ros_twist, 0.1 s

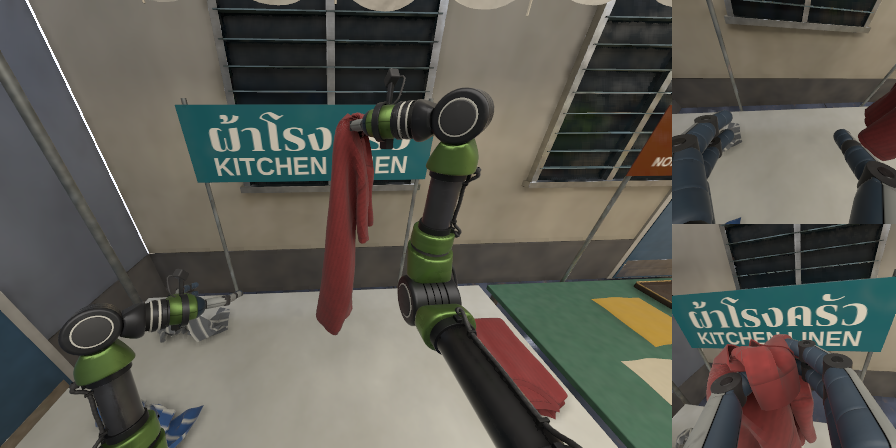R 689 -103 1635, 98 17 -14, 17 -98 0, 0, tips 0 -7 146, 12 6 147, -12 8 148. L 588 297 1235, 87 -15 -47, -17 -99 0, 111, tips 0 65 145, 12 -63 146, -12 -63 147. Base. Head -3 28. Camera 126 -4 1682, 88 -5 -47, -5 -100 0

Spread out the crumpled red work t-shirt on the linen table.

right_twist: {linear: {x: 0.000, y: 0.000, z: 0.000}, angular: {x: 0.00, y: 0.00, z: 0.00}}
right_gripper: {position: 0.000}
right_thumb: {thumb_x: 0.000, thumb_y: 0.000, thumb_z: 0.000}
right_index: {index_x: 0.000, index_y: 0.000, index_z: 0.000}
right_middle: {middle_x: 0.000, middle_y: 0.000, middle_z: 0.000}
left_twist: {linear: {x: 0.000, y: 0.000, z: 0.000}, angular: {x: 0.00, y: 0.00, z: 0.00}}
left_gripper: {position: 0.111}
left_thumb: {thumb_x: 0.000, thumb_y: 0.000, thumb_z: 0.000}
left_index: {index_x: 0.000, index_y: 0.000, index_z: 0.000}
left_middle: {middle_x: 0.000, middle_y: 0.000, middle_z: 0.000}
cmd_vel: {linear: {x: 0.000, y: 0.000}, angular: {z: 0.00}}
head: {pan: 0.00, tilt: 0.00}
